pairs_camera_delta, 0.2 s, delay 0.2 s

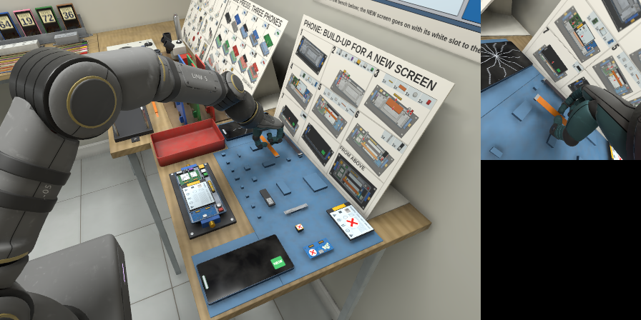R 73 -34 743, 5 75 66, 94 -26 22, 1, tips 14 29 90, 15 49 92, 5 37 56. Base. Camera 508, -5 -75 -66

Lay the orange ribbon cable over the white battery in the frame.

position x=-91 y=+53 z=-53 rotation rx=-0.2 ry=-0.1 rz=+0.2 grip=-1 thumb thumb_x=+0 thumb_y=+2 thumb_z=-1 index index_x=+0 index_y=-2 index_z=-1 middle middle_x=+0 middle_y=+0 middle_z=+0 | base forward=+0 left=+0 turn_left=+0.0
